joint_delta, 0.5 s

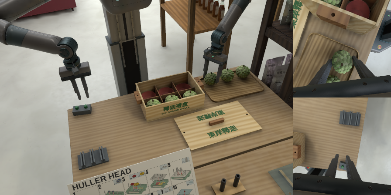R joints 69 72 -100 132 -116 73 -109, 386 -360 946, 0 0 -100, -10 -100 0, 26. L joints 60 67 -121 115 42 -39 7, 343 377 767, 6 -13 -99, -91 -41 0, 75. Torso joints 868. Base. Camera 1349 -340 1692, -72 22 -66, 35 93 -8

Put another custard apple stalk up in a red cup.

L518517501528513481490495 B500500500
